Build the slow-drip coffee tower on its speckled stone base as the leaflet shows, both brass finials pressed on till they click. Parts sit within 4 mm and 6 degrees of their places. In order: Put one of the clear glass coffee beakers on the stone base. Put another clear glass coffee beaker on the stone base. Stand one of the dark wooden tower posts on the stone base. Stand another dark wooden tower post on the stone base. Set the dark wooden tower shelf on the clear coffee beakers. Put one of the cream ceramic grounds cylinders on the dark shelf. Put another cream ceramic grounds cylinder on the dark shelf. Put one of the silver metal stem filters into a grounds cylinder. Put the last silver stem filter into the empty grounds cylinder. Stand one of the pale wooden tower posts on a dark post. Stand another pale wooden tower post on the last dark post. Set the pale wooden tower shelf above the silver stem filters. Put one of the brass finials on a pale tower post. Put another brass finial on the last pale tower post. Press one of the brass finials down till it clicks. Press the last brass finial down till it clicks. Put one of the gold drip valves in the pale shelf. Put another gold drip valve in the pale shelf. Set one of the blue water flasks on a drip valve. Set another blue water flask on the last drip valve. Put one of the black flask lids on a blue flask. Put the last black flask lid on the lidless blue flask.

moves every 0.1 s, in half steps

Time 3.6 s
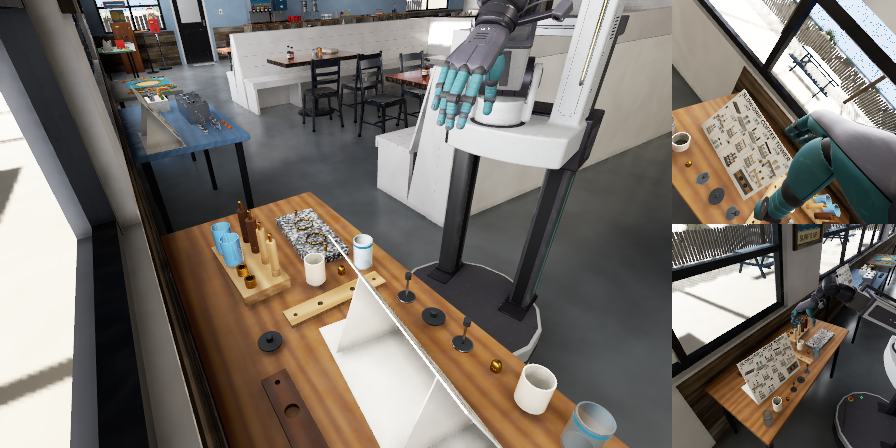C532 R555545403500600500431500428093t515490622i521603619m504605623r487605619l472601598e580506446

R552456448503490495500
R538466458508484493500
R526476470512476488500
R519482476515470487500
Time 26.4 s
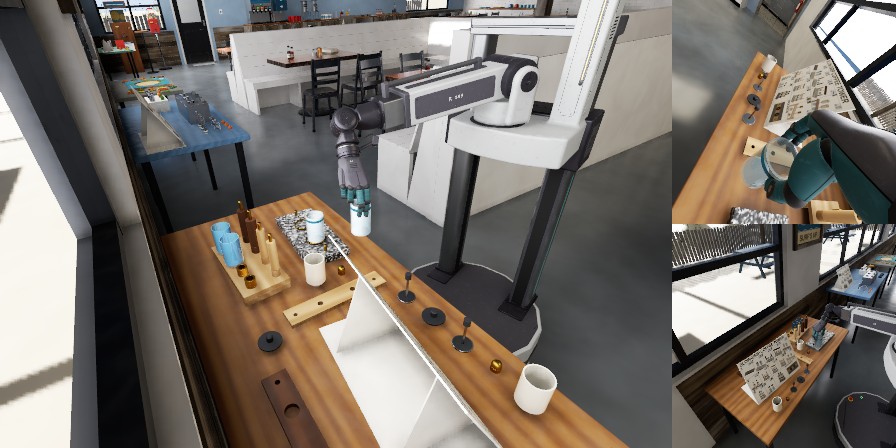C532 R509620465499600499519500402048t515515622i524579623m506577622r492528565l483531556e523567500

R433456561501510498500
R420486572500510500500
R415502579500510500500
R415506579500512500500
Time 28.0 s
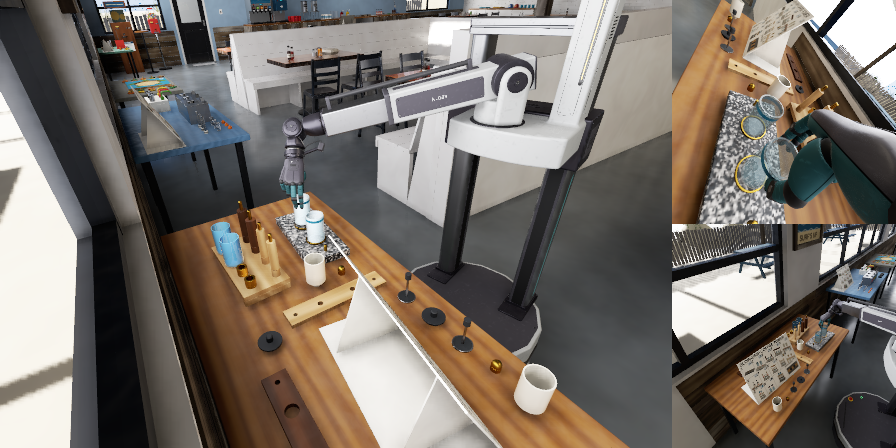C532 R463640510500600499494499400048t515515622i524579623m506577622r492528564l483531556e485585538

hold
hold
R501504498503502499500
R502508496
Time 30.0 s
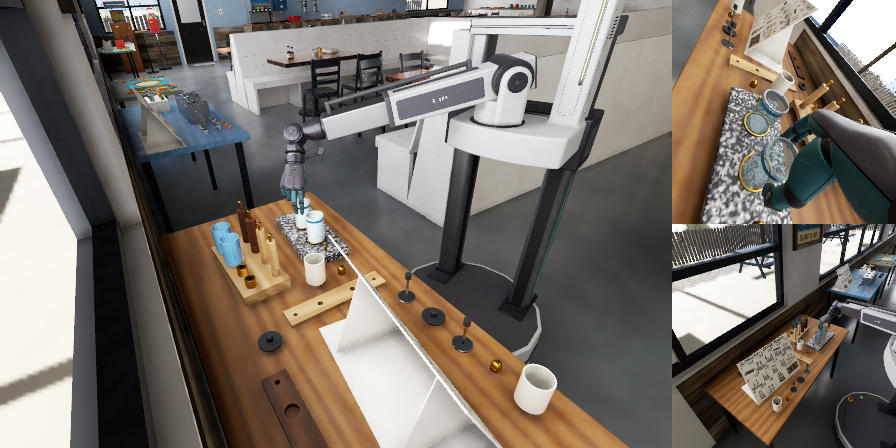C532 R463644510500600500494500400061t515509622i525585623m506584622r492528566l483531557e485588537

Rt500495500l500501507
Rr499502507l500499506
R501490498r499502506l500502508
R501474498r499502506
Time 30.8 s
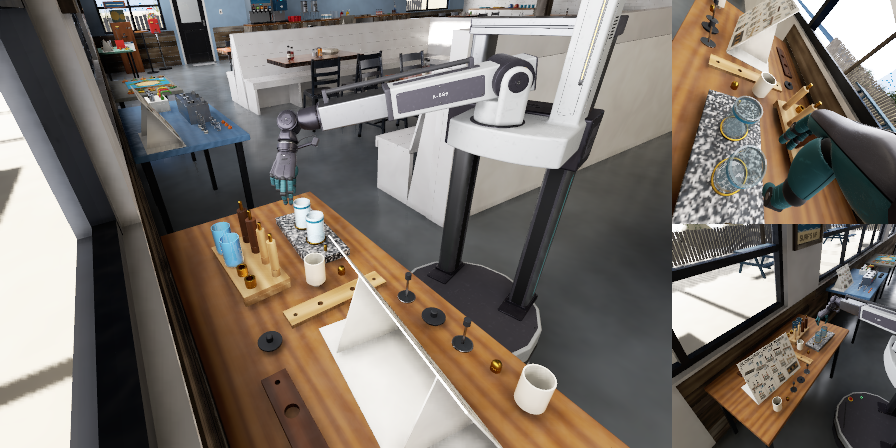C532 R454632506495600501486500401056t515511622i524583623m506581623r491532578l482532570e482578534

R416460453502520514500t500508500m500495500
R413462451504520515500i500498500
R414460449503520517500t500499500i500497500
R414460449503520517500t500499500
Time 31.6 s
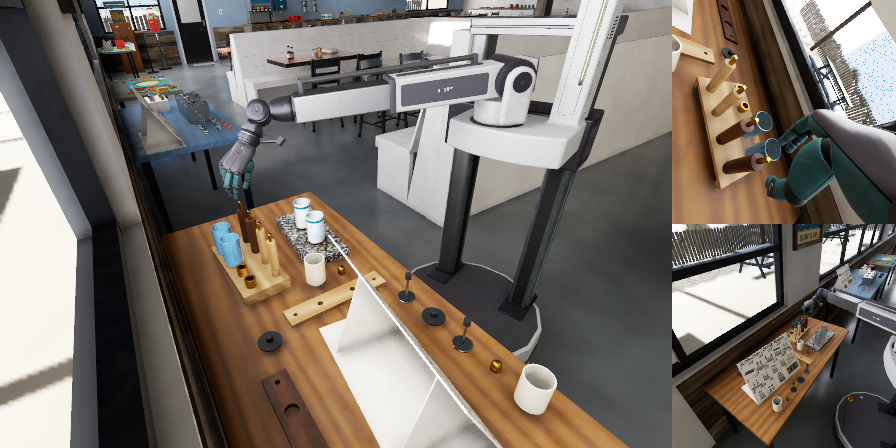C532 R421618488478597510461500408042t515519622i524579623m506576623r491531577l482532569e465566515

R487514489t500505499i500499500m500498499r500499499l501500500
R495510497t500497501m500503501r500500501l500500502
Rt500498500m500502501
hold
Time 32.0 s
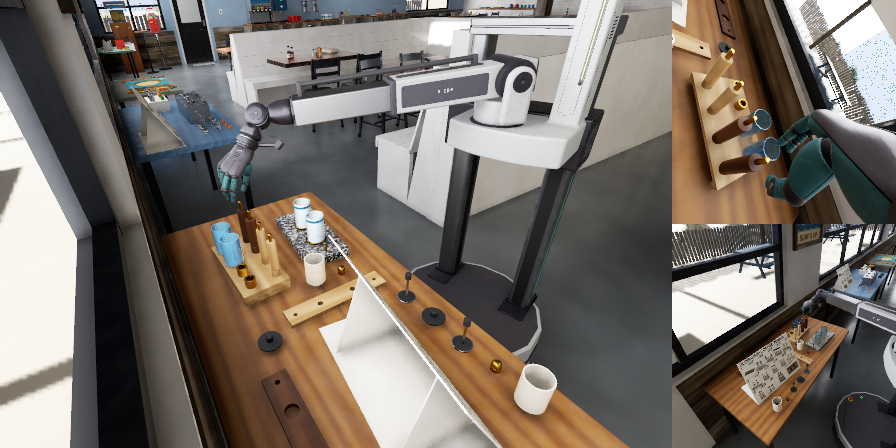C532 R420620488477597510461500408045t515518622i524578623m506578623r491531579l482532571e464568513

R501500498r500500499
R501514498r500500499
R503538499499502502500
R502558501
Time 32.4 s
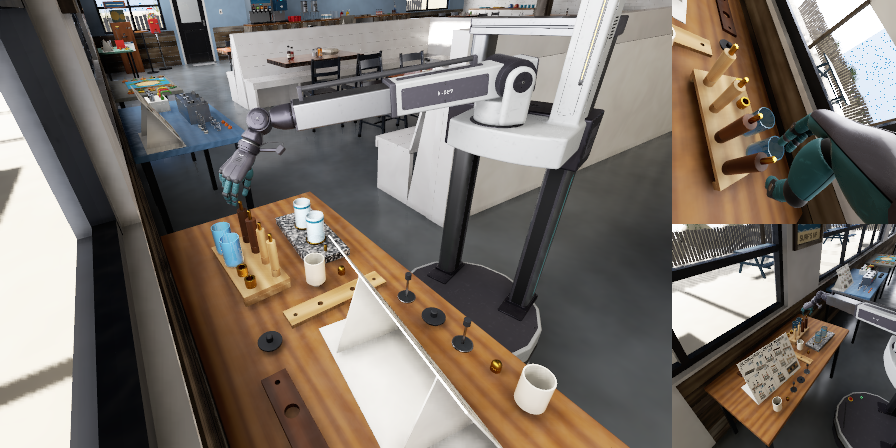C532 R420625488476597510460500408046t515517622i524578623m506578623r491531579l482532571e465571513

R502568501
R501564498t500503500i500498500m500496500
R501550498t500506500i500495500m500493500
R501530498t500509500i500491500m500490500
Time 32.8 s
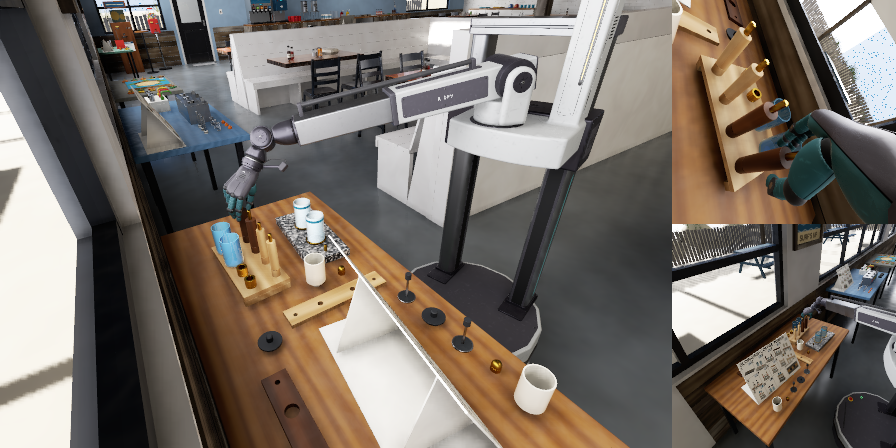C532 R421637488476597510460500408038t515521622i524575623m506573623r491531579l482532571e465582513

R500512500t500510500m500494500
Rt500503500i500492500m500494500
Rt500503500
Rt500500499m500499500
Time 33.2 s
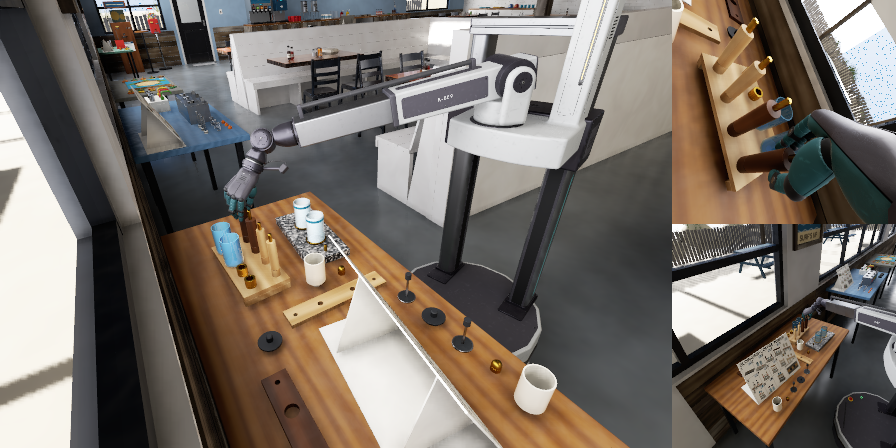C532 R421638488476597510460500408026t515526622i524567624m506566623r491531579l482532571e465584513

Rt501506498i500497499m500498499r500499497l501500498
Rt501507498r500499496l502499496
Rt501509498i499495499m500496499r500499496
Ri499494499r500499496l502499496
Rm500496499r500499496l502499496
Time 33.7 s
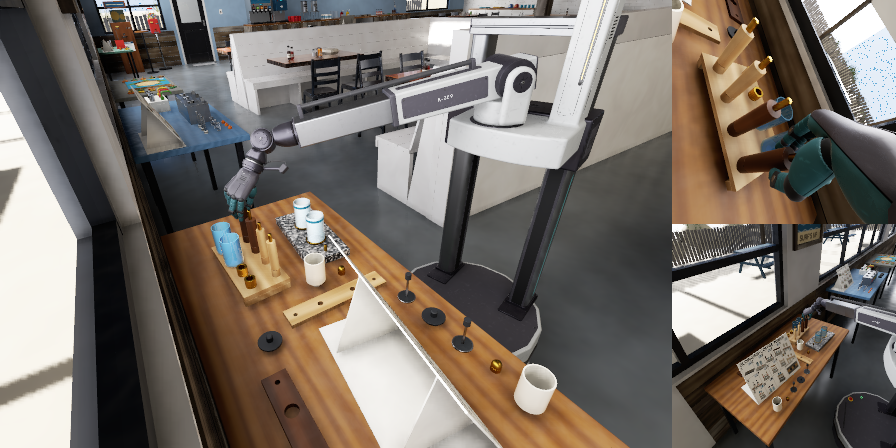C532 R421638488476597510460500408024t515528621i524568623m506565623r491530575l483531566e465584513

Rr500499496l501499496
R499490497t500508498r500499496l501500497
R499474497r500499496l501500498
R511462510500504500500r500499496l501500498
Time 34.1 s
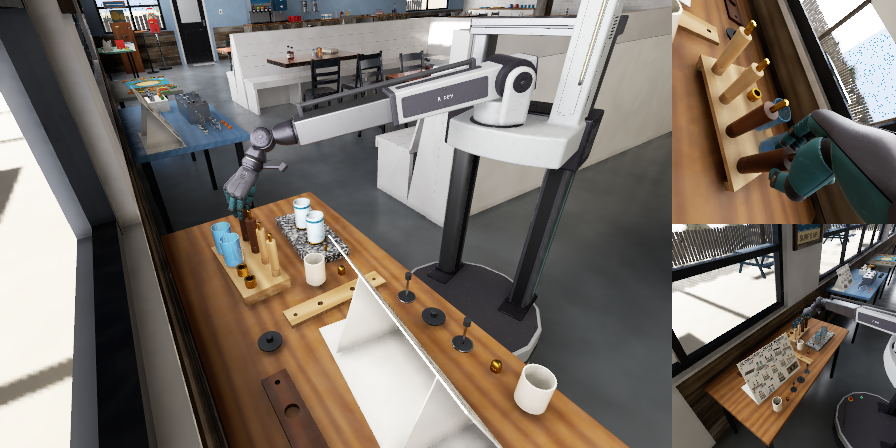C532 R421636488476597510460500408024t515527621i524567623m506565623r492529571l484530561e465582513

R527460531500512500500
R546470551500520500500t501508498r500499496l500501499
R561484567500526500500t501510498i499493499r500500496l500501499
R568494575501530498500t501511497m500495498r500500496l500501499
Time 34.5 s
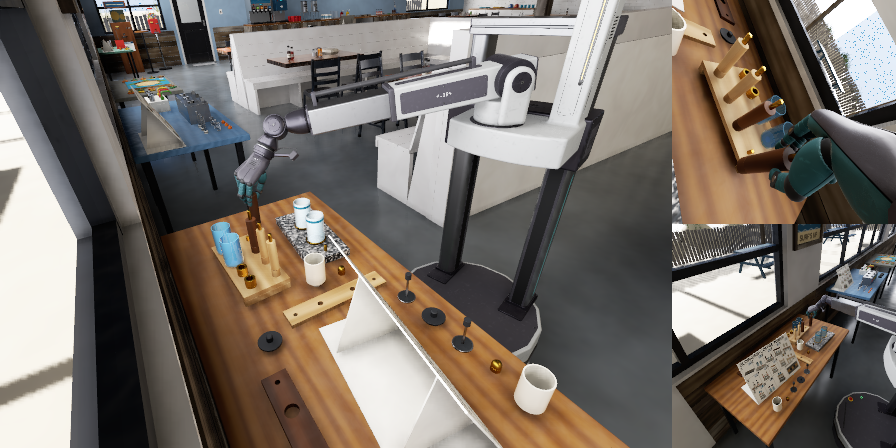C532 R430629498478597513448499415023t515528622i524567623m506565623r492528568l483530559e477576520

R569498578503532499500t502512497i499492499l500501498
R570498576503532499500r500500497
R572498577501532498500r500500497
R566498574501530498500
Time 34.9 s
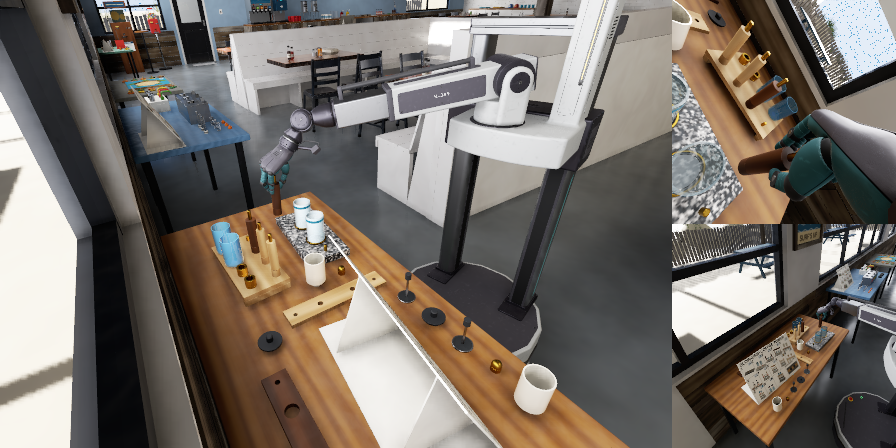C532 R445629515482597518429500429023t515528622i524566623m506565623r492528565l483531557e496575529

R558498568503526499500
R544506550503520499500
R524518527504512497500
R509518509
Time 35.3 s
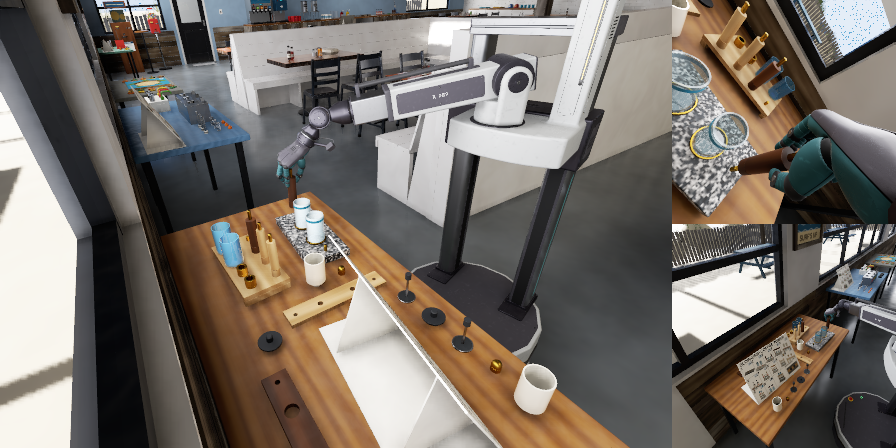C532 R455630526485597521420501440023t515527622i524566623m506565623r492528564l483531556e507576535

R502510501
R499504497500500500500
R499500497
hold
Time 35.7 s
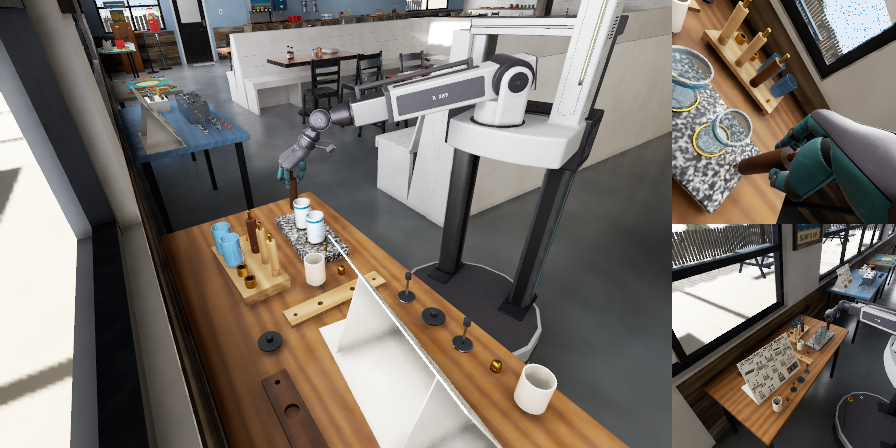C532 R456631526485597521419501441023t515527622i524566623m506565623r492528564l483531556e508577535

R498500499499500497500
R496504498495500493500
R495504497492500494500
R496506498
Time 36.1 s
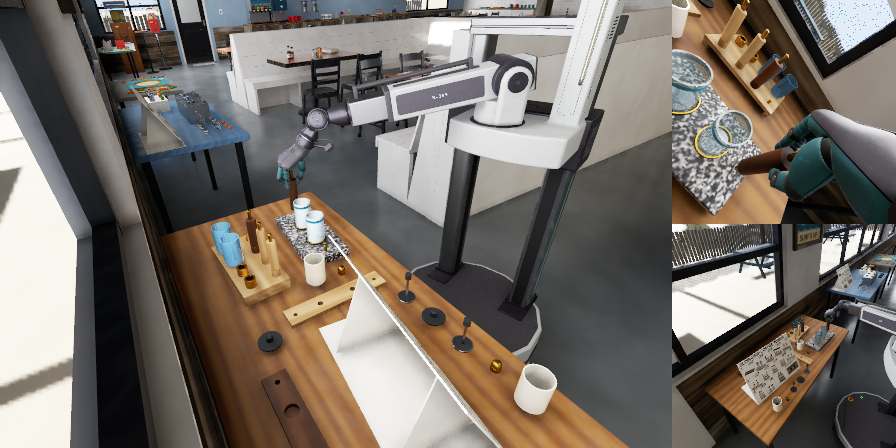C532 R455632526489598518419502441023t515527622i524566623m506565623r492528564l483531556e506577536

R501508498
R501510498
R498512499
R498512499
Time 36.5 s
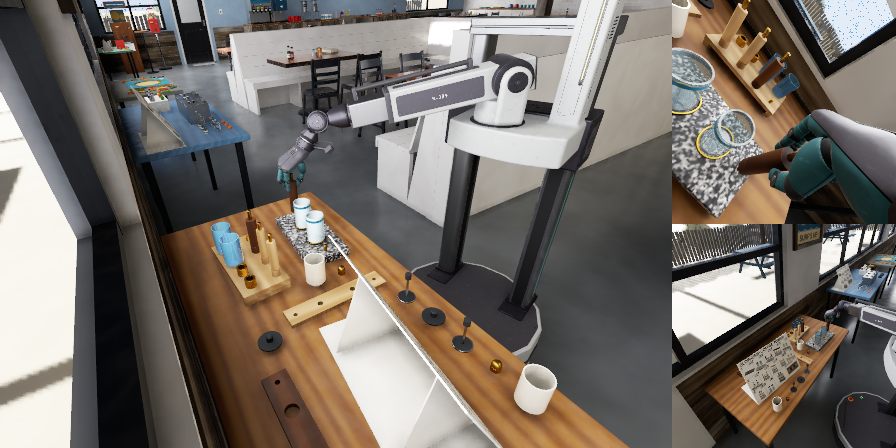C532 R455634526489598518419501441023t515527622i524566623m506565623r492528564l483531556e506579536

R498508499
hold
hold
hold
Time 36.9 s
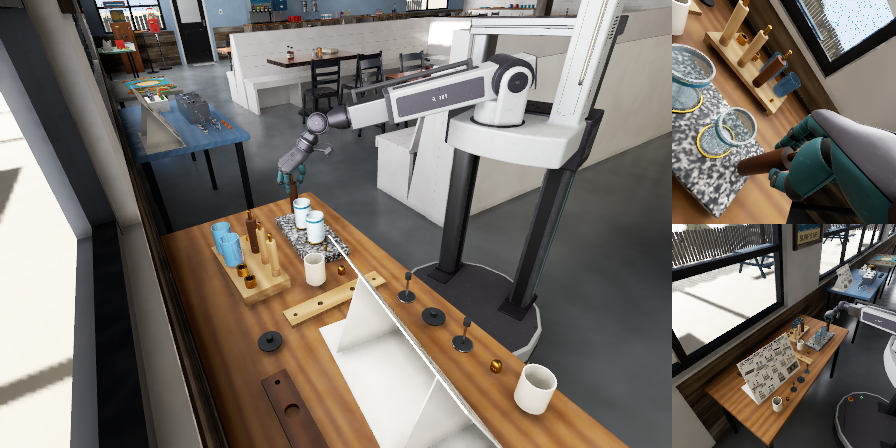C532 R455635526489598518419501441023t515527622i524566623m506565623r492528564l483531556e505579536

R499510497
R499520497t502509498i499495499m500497499
R499522497t501503500i500498500m500499500
R501518498t500499500i500501500m500501500r500500501
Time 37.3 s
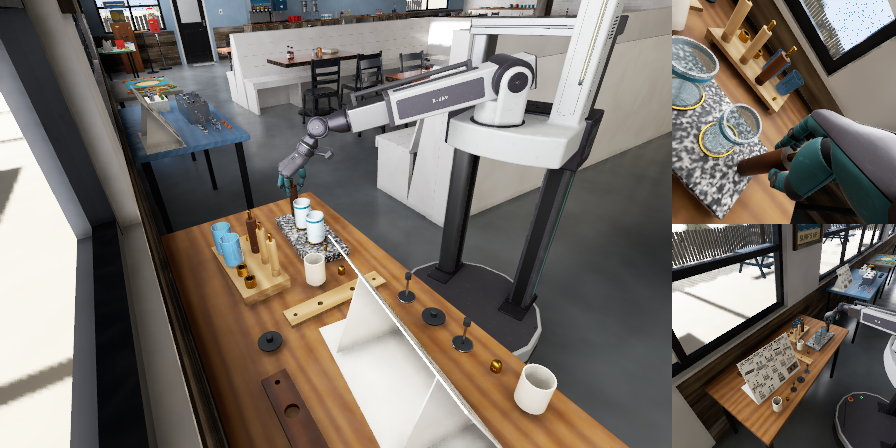C532 R455639526489598518419501441024t515526622i524566623m506565623r492528564l483531556e505582536

Rr500500501
R498502499i500501500m500501500r500500499
Rt500499500i500501500m500501500r500500499
Rt500497500i500504500m500503500
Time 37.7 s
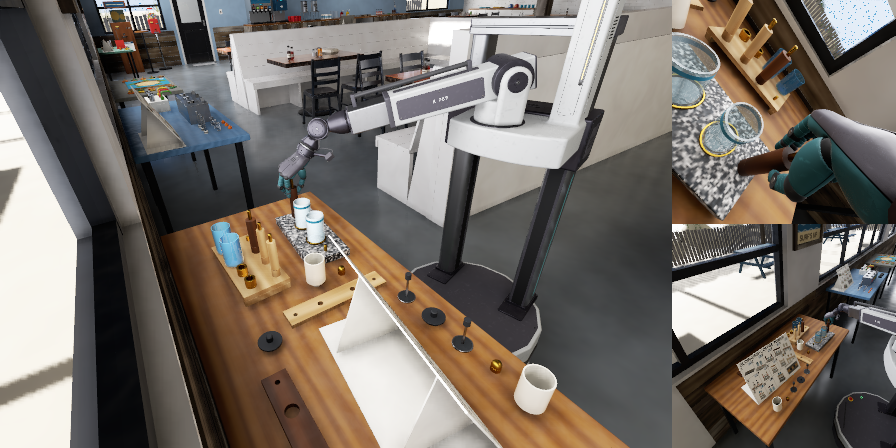C532 R455640526489598518419501441027t515525622i524568624m506566623r492528565l483531557e505583536

Rt500493500i500508500m500507500r500500503l500499504
Rt500491500i500510499m500510500l499500505
Ri500508499m500509500r499502509l500500506
Rt500497500i499503499l500500506
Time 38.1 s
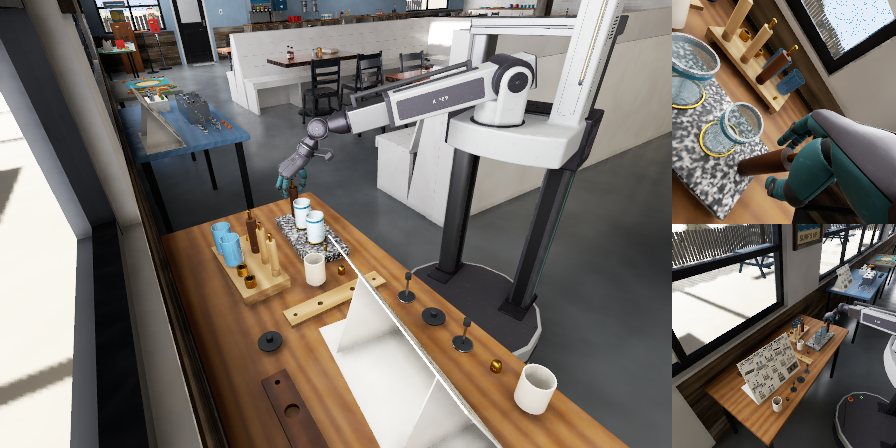C532 R455640526489598518419501441046t515516622i524578623m506577623r492529571l482531562e505583536

Rr500501505l500501508
R499488497t500501500r500501505l500502507
R499468497r500501503
R501440498
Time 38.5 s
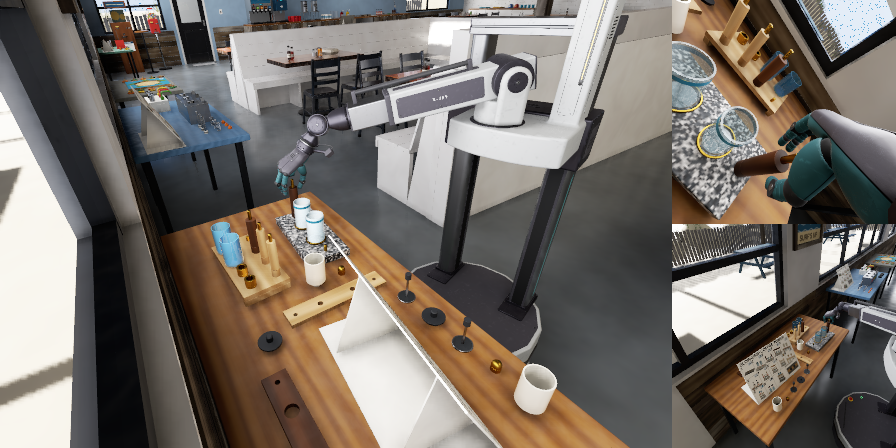C532 R455635526489598518419501441046t515517622i523578623m506578623r492531577l482532569e505580536

R501414498r500501501l500500502
R489412477501510498500
R472434439503526499500
R458462408502536501500
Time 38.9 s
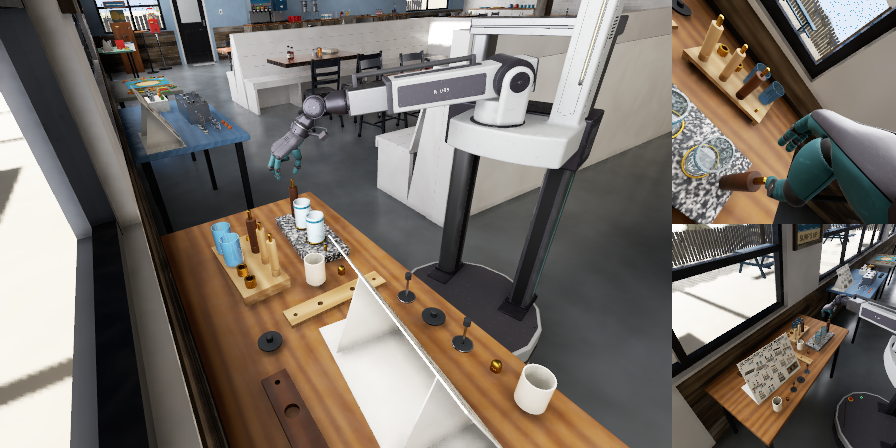C532 R452619518491598520413502451046t515517622i523578623m506578623r492532578l482532571e504567530

R452484397503538504500
R451494394503536504500
R450496391503536504500
R450498393504538502500
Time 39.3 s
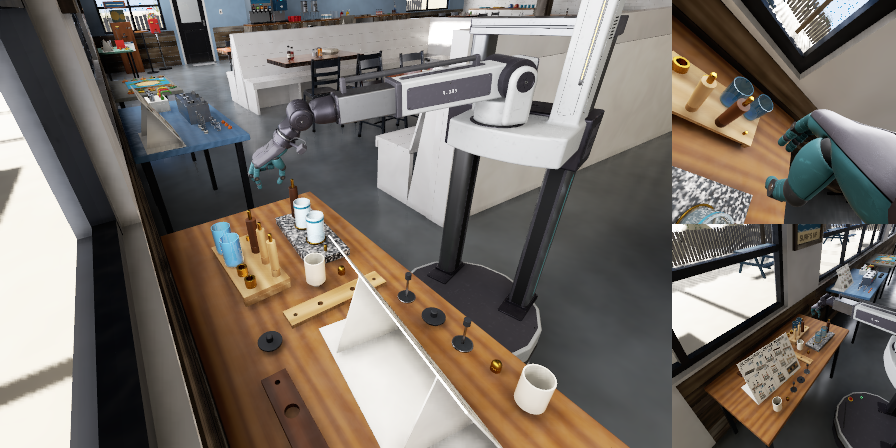C532 R441617496496597524403502477046t515517622i523578623m506578623r492532579l482532571e495565504

R450498393502538501500
R453496399501536503500
R459496407503532504500
R470506430502524501500
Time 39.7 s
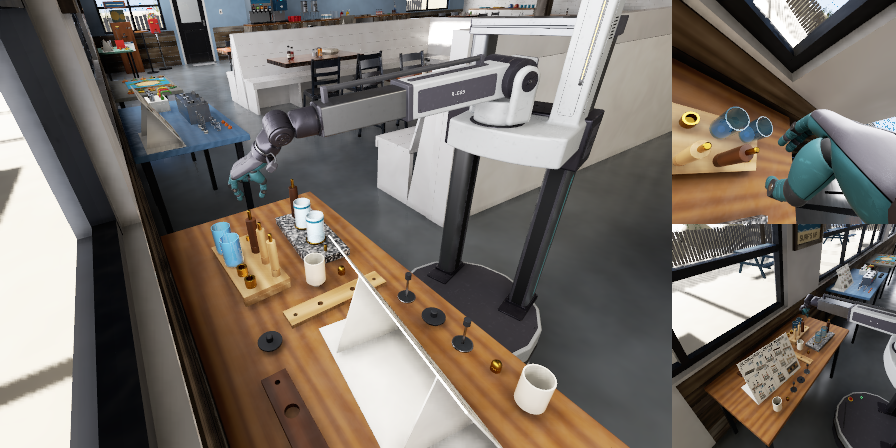C532 R432617476501597526400501502046t515517622i523578623m506578623r492532579l482532571e483565478

R482518460500514500500
R492520485
hold
hold
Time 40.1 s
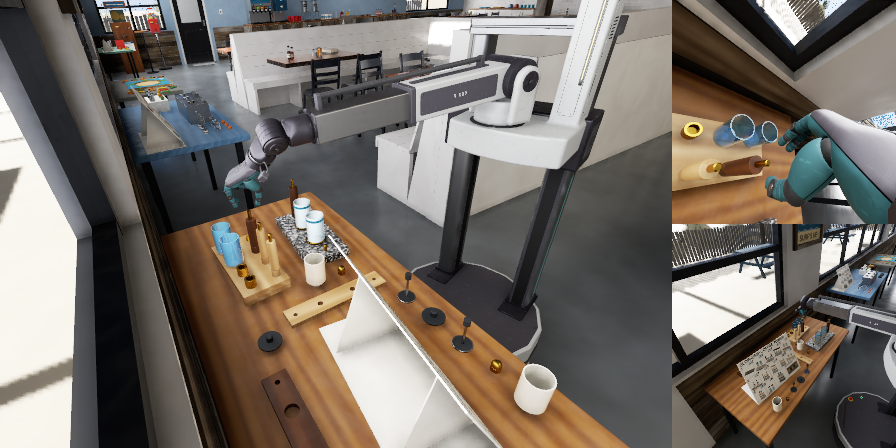C532 R430620473503597526400501506046t515517622i523578623m506578623r492532579l482532571e479568472

hold
hold
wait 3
R500526500
R503552499502500501500
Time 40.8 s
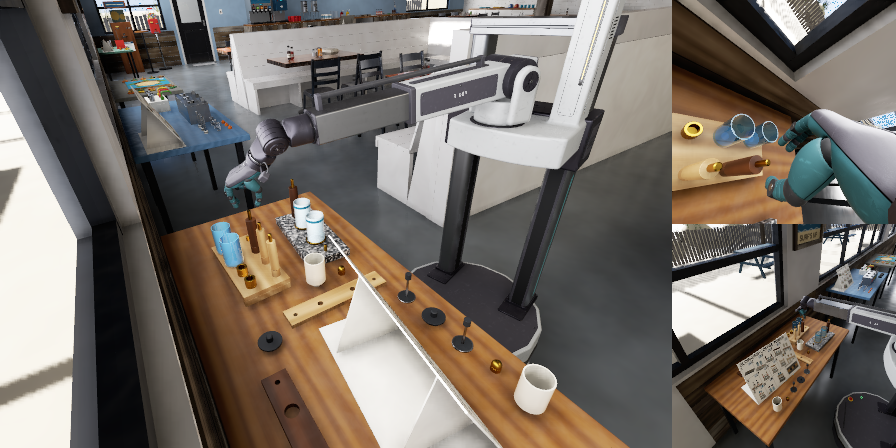C532 R430622473502597525400501506046t515517622i523578623m506578623r492532579l482532571e479569472

R503568499
R503568499t500501500i500499500m500498500
R502558501t500505500i500495500m500495500
R500542500t500508500i500492500m500492500
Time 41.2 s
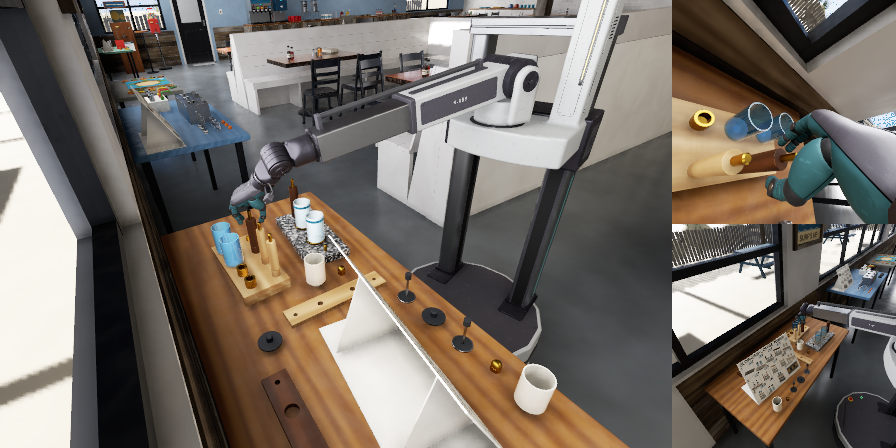C532 R431635473502596526400501506043t515518622i523577623m506576623r492532579l482532571e480581472

R500522500t500511500i500489500m500490500
Rt500502499i500499500m500499500r500500499
Rt501507498i500497500m500496499r500499497l501500498
Rt501511497i500495499m500494498r500499496l502499496
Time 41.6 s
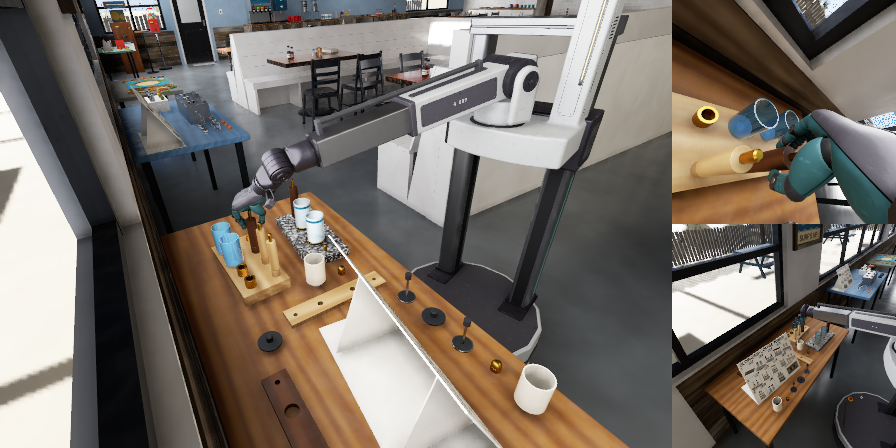C532 R431638473502596526400501506029t515526621i523570623m506570623r492532578l482532570e480584472

Rt501512497i500493499r500499496
Ri499493499r500499496l502499496
Rm500496499r500499496l501499496
Ri499493499r500499496l501499496
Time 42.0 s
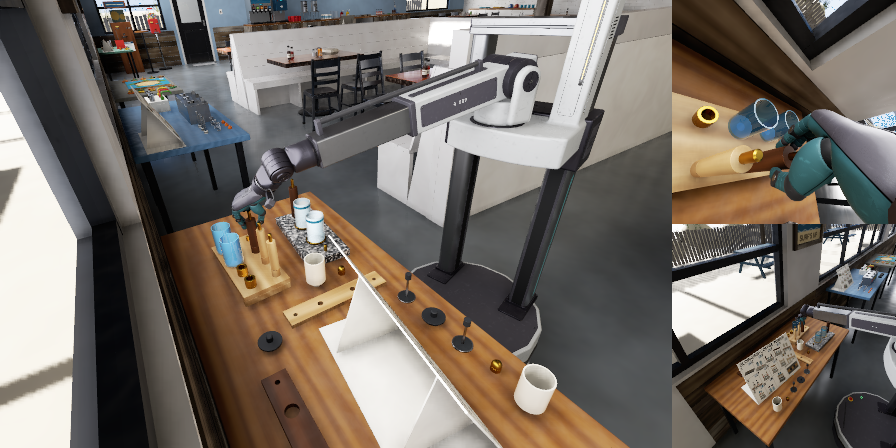C532 R431638473502596526400501506023t515529621i524569623m506566622r492530573l483531565e480584472

Rt501508498i499494499m500497499r500499496l501499496
Rt501506499i500495499m500498500r500499496l501500497
R498498499r500499496
R498484499r500499496l500501498
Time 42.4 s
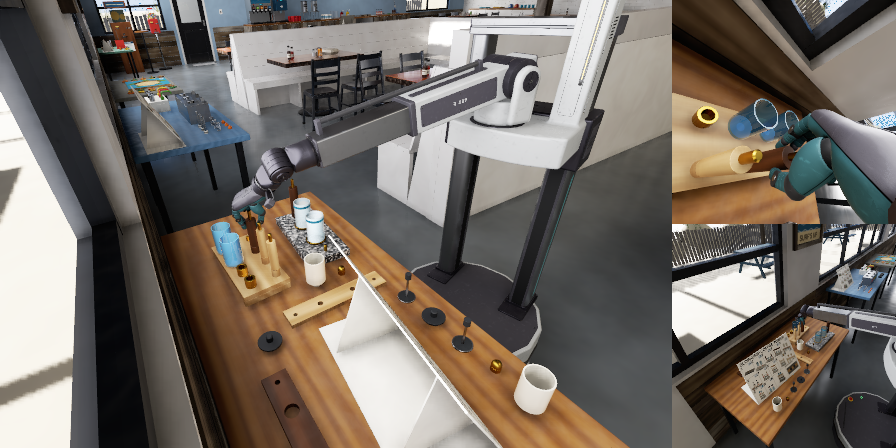C532 R431638473502596526400501506024t515528622i524568623m506566623r492529569l484530560e480583472

R505468498t501507498r500499496
R530460499
R558462499t501508498i499495499r499500497l500501499
R584476501t501509497i499494499m500497499
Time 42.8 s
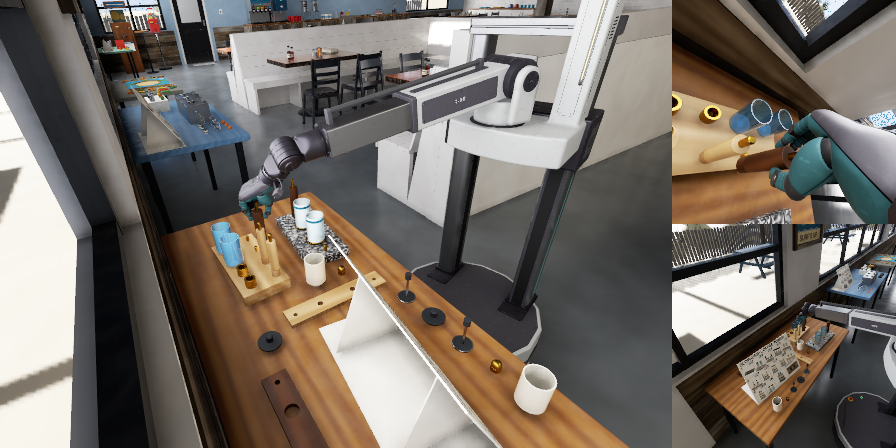C532 R439630473502597526400500506023t515529622i524569623m506566623r492528566l483531558e486577472

R600490500t502510497m500496499r500500497
R607496499i499493499r500501497l501500500
R607498499t502511497i498492499m500495498l501500500
R607498499
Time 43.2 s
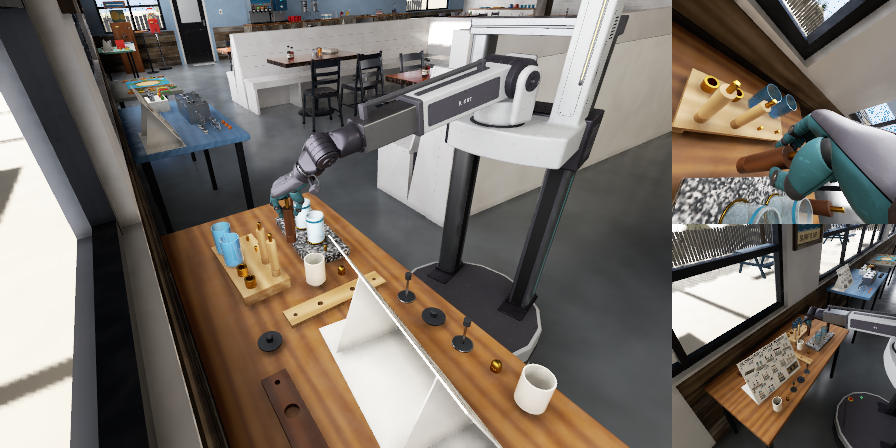C532 R462629473501597526400500506023t516529621i524569623m507565622r492529564l483531557e508575473

R605498500
R598498499
R585500499
R554510499
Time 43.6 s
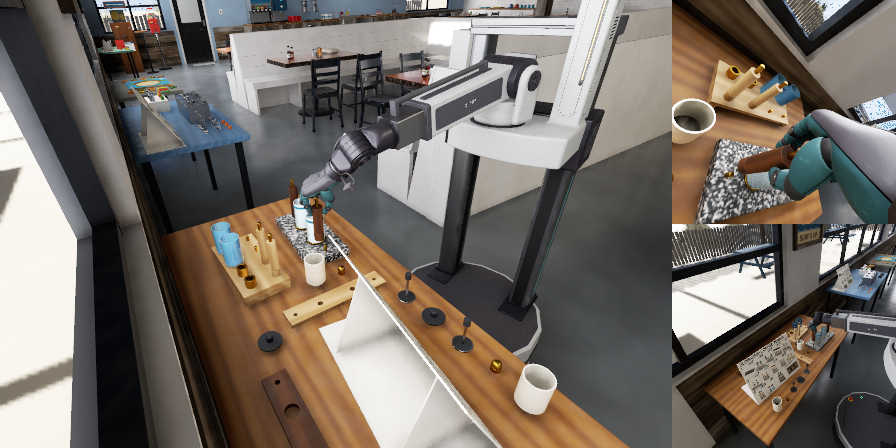C532 R482629472501597526400500506023t516529621i523568623m507565622r492529564l483531557e528575475

R525520499
R507516499
hold
hold
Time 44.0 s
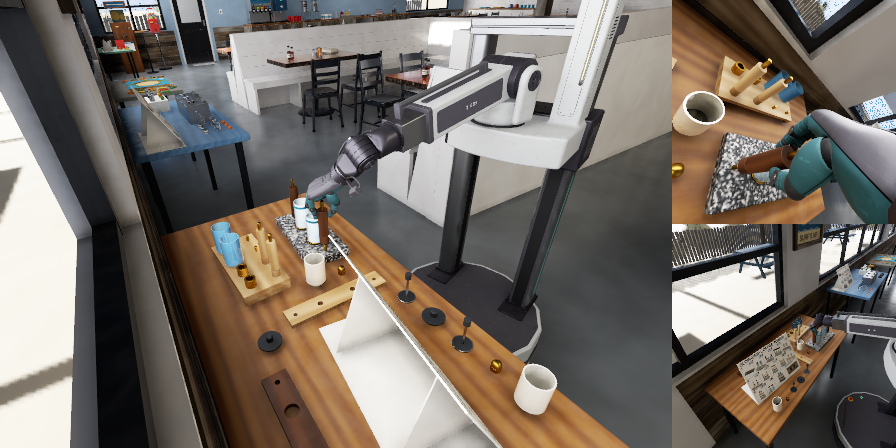C532 R484631472502596526400500506023t516529621i523568623m507565622r492529564l483531557e531577475

R500500500496500498500
R503502499492500498500
R500504500
R500506500
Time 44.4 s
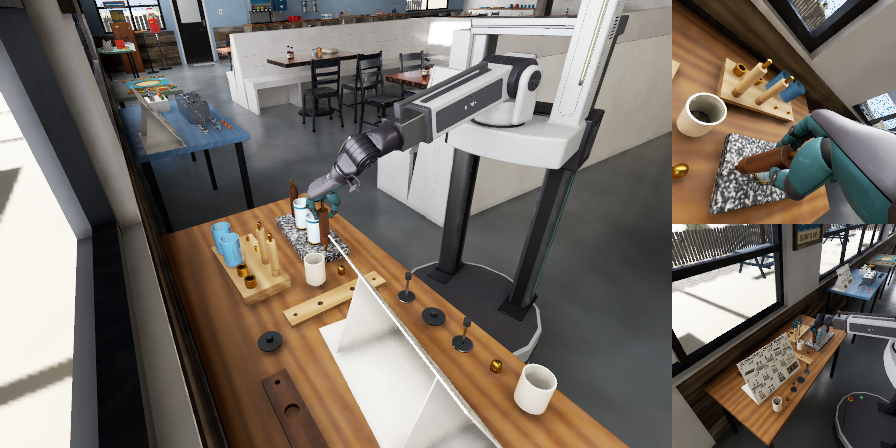C532 R484632472503597523400501506023t516529621i523568623m507565622r492529564l483531557e531576476

R498510499
R498512499
R498512499
R500510500
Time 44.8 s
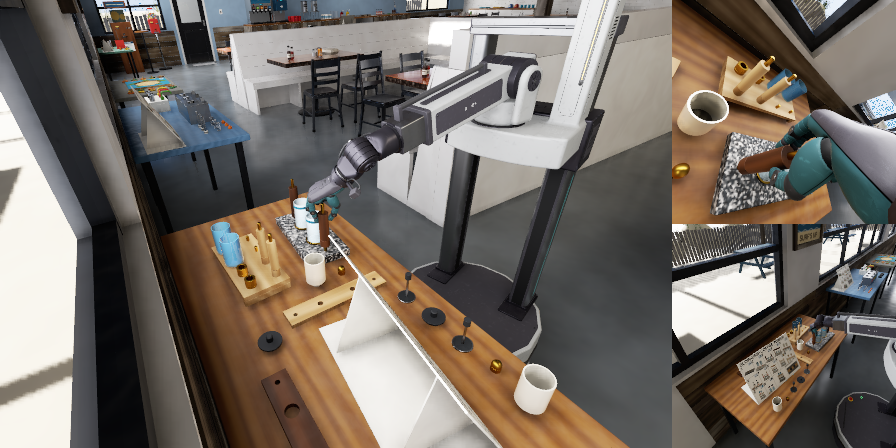C532 R484634472503597523400501506023t516529621i523568623m507565622r492529564l483531557e531578476

R500506500
hold
hold
R498510499
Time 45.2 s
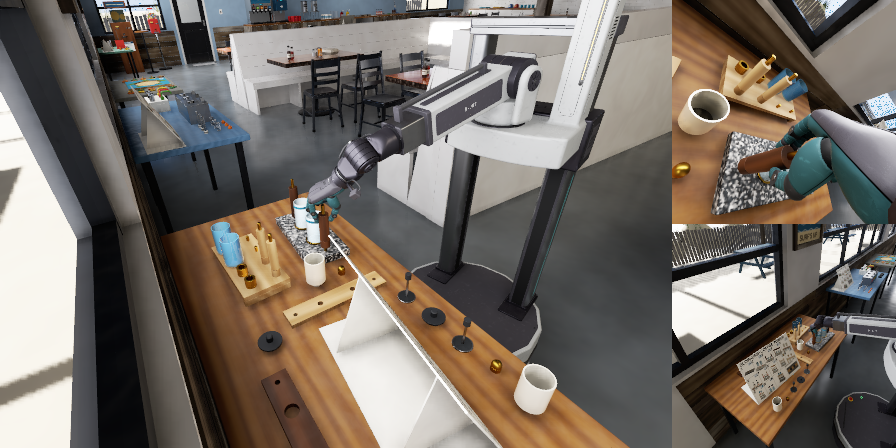C532 R484635472503597523400501506023t516529621i523568623m507565622r492529564l483531557e531579476

R498520499t500509498i500494499m500497500r500500499
R498522499t500503500i500498500m500499500
R498518499t500499500i500501500m500500499r499500500l499500500
Rm500501500r499500500l499500500
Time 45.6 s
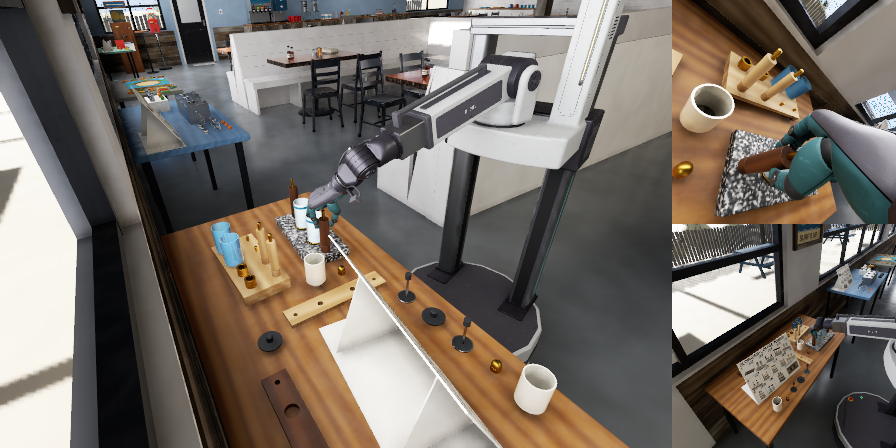C532 R484639472503597523400501506025t515527622i524569623m507566622r492529564l482531557e531582476

Ri499501500m500501500r500500499l501500500
Rt500499500i500501500m500501500r501500500l501500500
Rt500497500i500503500m500503500
Rt500493500i500506500m500507500r500500503l500500502
Rt500491500i500508499m500510500r499500503l500500508
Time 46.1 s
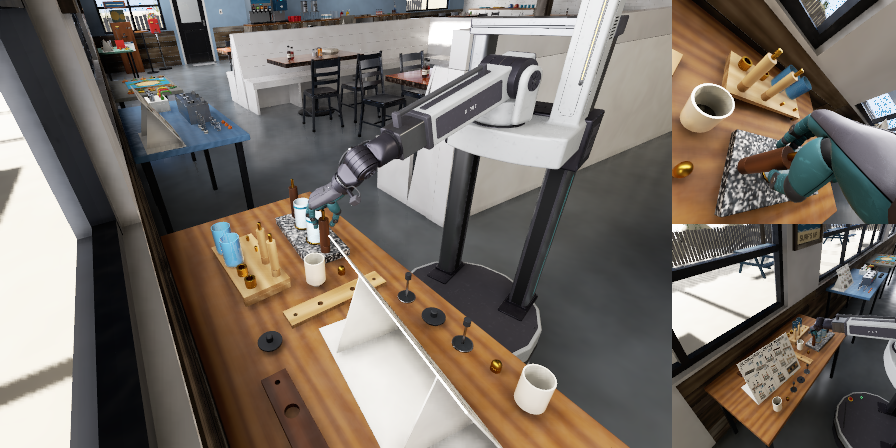C532 R484639472503597523400501506029t515525622i523572623m507569623r493529564l483531556e531583476

Rr499501509l500500510
Ri500503500l500500505
R500498500l500500505
R500482500r500501503l500500504
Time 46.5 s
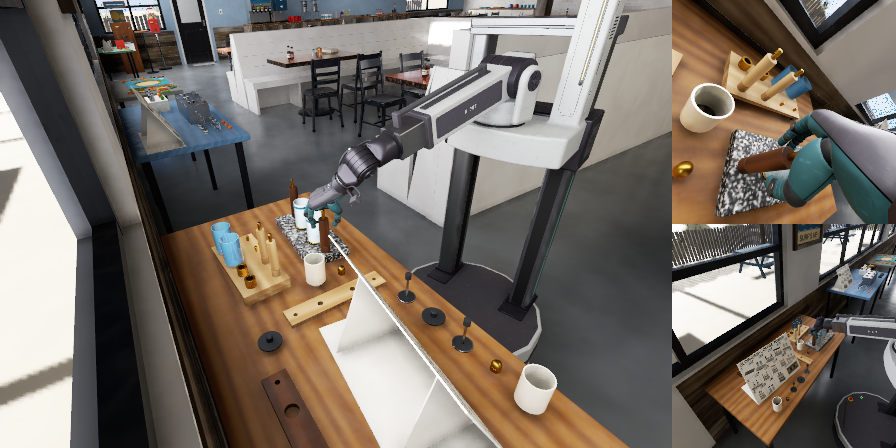C532 R484639472503597523400501506045t515518622i523579623m507578623r492530574l482531565e531582476

R498460499t500503500i500498500m500499500r499502504l500502506
R498432499t500507500i500495500m500495500
R501412494497498501500t500510500i500492500m500492500
R510418469496486503500t500510500i500492500m500490500
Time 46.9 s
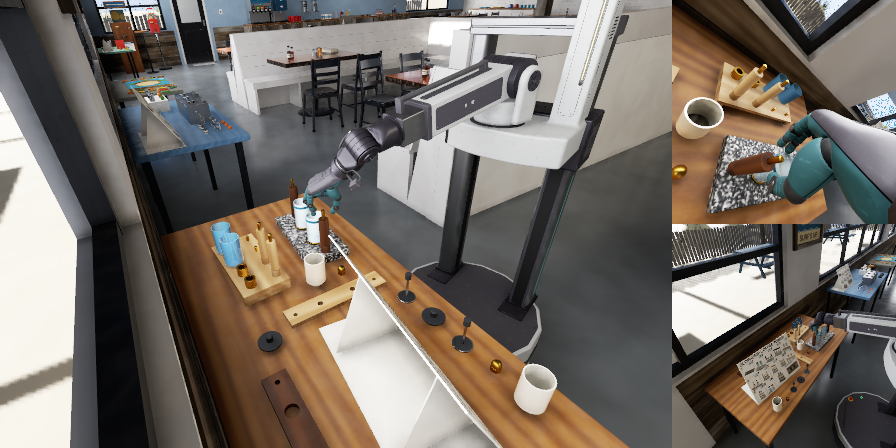C532 R484626472502598522400501505035t515523622i523574623m507573623r491532578l482532570e532571476

R522438442497470505500t500503500i500492500m500496500
R532462420497464507500t500503500i500494500m500496500
R535478410495462506500m500499500
R537488407494462504500t500507498i500496499m500496499r501499497l501499499
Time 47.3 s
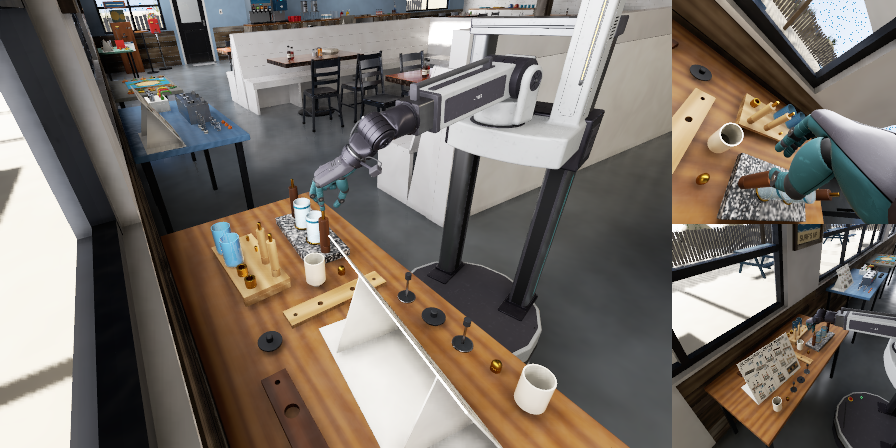C532 R489616459494598520401497485023t515528622i523566623m507567623r491532578l482532570e540564471

R537492407494462504500t500501500i500499499m500498500r500499500l500500501
R533492414492464503500t500502500i500498500m500499500r500499500l500500501
R529492423492468503500t500504499i500497500m499498500r500499497l501500499
R521494439495476502500t500499500i500501500m499500500r500500499l501500501
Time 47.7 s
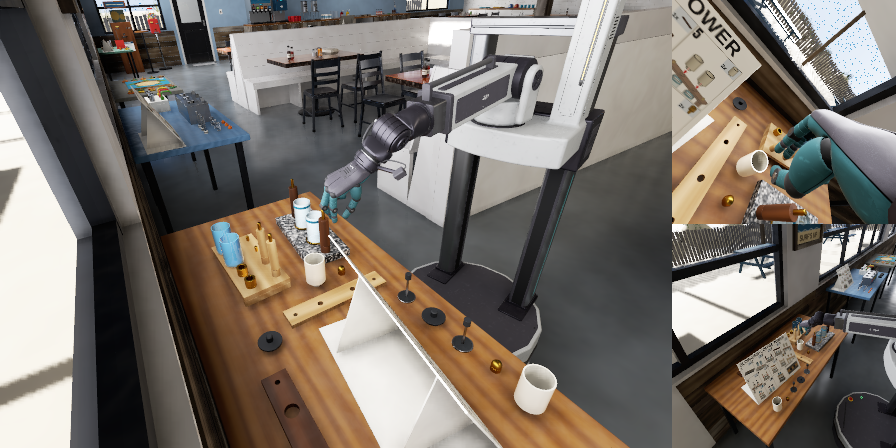C532 R497614438486598512410492457016t515532621i523563623m506565622r491531578l482532570e545563464

R514498458495482502500t500498501m500500501r500501500
R506500478r500500501l500501502
R501500494
hold
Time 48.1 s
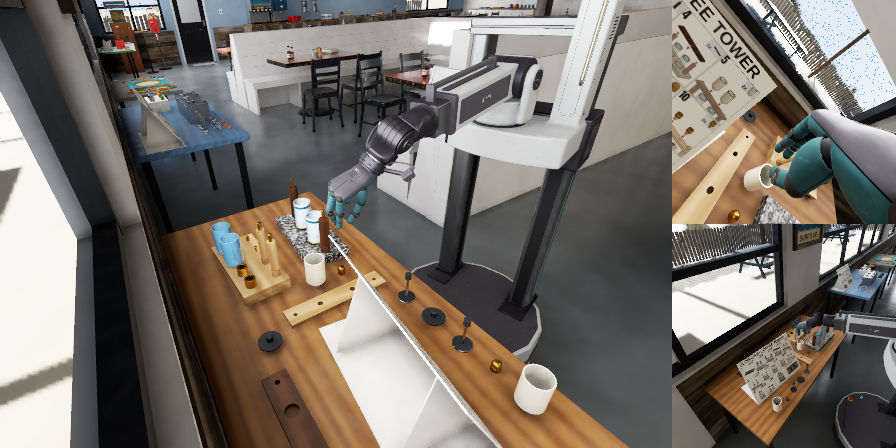C532 R499613432484598509414490451019t515530622i523565623m506565623r491531578l481532571e547563462

hold
hold
B504495500
B510485500
B516475500
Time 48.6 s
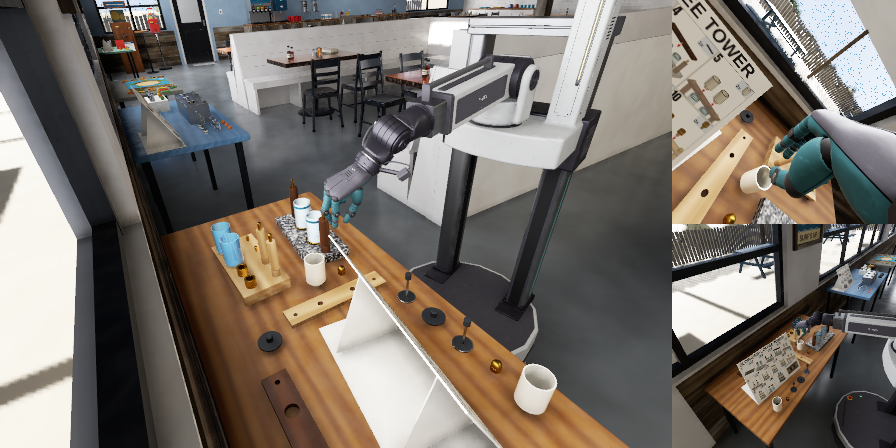C532 R496613432484598509414490451019t515530622i523565623m506565623r491531578l481532571e543563463

B522466500
B528458500
B532451499
B535447499
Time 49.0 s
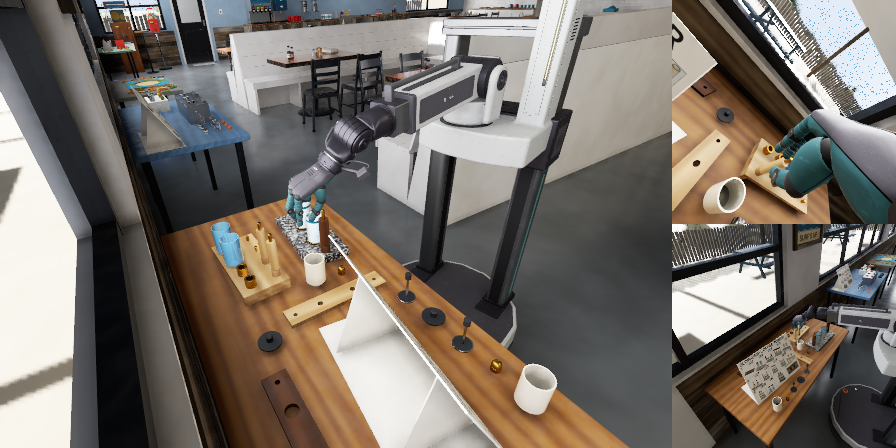C532 R471613437484598509413490451019t515530622i523565623m506565623r491531578l481532571e523564466

B536446500
B536446500
B534448500
B531453500
